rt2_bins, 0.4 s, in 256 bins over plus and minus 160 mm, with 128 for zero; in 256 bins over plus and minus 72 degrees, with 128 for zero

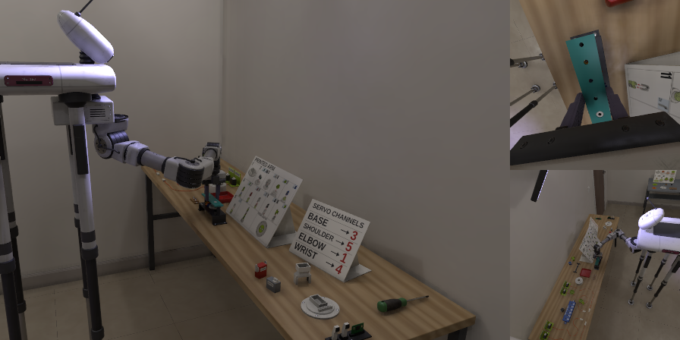R 667 31 92, -1 1 -100, 100 -1 -1, 39. Base. Camera 3 -1717 741, 43 86 -27, 90 -44 3

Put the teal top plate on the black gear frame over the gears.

0 128 128 122 128 128 128 187 128 128 128
